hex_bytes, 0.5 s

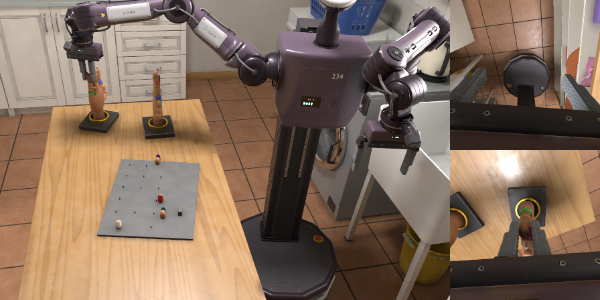R -435 731 1396, 3 100 -1, -99 3 16, 18. L 415 645 840, 0 100 0, -100 0 0, 110. Base. Camera 1829, 3 59 81, 100 -6 0

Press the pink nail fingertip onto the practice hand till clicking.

80180285E800800800FFF8017FA800800800800000800800800
